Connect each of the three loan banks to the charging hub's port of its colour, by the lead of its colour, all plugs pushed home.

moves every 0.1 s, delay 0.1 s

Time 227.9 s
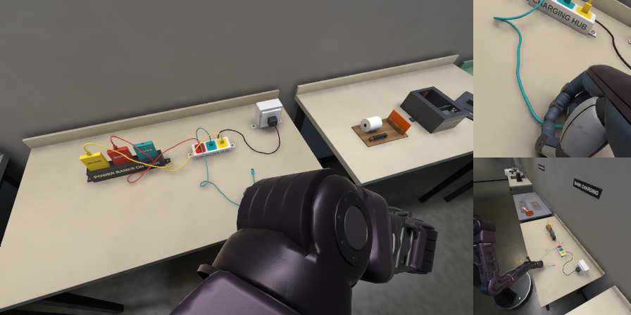C553 R509679333471596494478500598000t515529591i517540591m506537554r491536548l482535544e571602279 E439553

R532501490500518500500i501494496l500500499e501501461
R529500491500517500500t500505498i501495496e498502465
R525500492501515500500t500504498m500500501e497501471
R517500495501510499500l500500501e497501481
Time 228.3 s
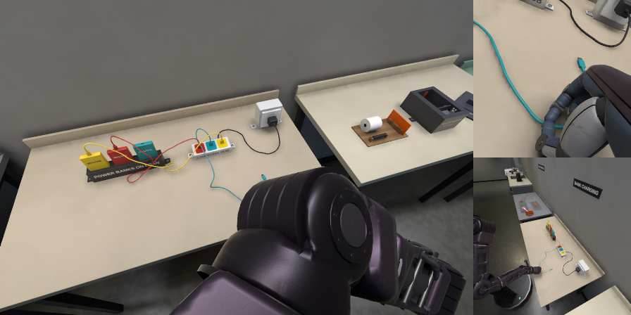C553 R522679329470595501503500600000t515529591i516540591m506538553r491536548l482535543e572602263 E439553

R510500497500506499500r500500501
R504500499500503500500
hold
Rm500500501
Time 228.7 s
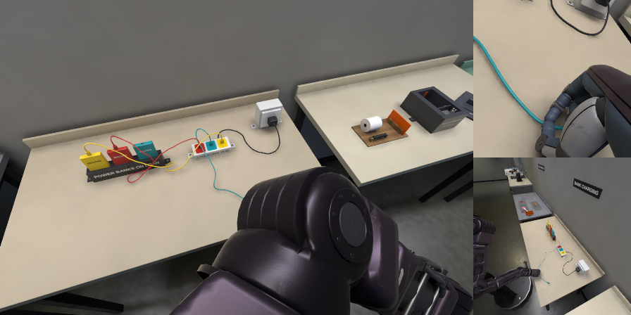C553 R526679328470595504511500599000t515529590i516540591m506538554r491536548l481535544e571602257 E439553

hold
hold
hold
hold
